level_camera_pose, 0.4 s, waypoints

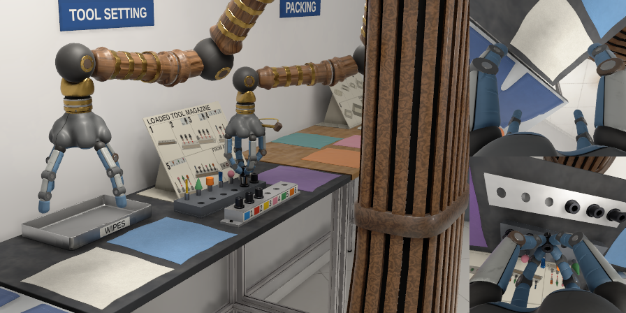R 31 534 1997, -1 100 1, -92 0 -38, 17, tips 0 -18 177, 18 0 178, 1 18 178, -19 0 178. L -332 417 1358, 0 100 0, 55 0 84, 195, tips 0 110 179, 110 0 179, 0 -110 179, -110 0 179. Base. Camera 648, 0 24 97, 100 0 0
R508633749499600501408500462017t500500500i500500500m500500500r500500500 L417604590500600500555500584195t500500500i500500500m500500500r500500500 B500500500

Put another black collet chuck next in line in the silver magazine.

R521634743500600500408500462002t500523485i466502475m497464473r535498475
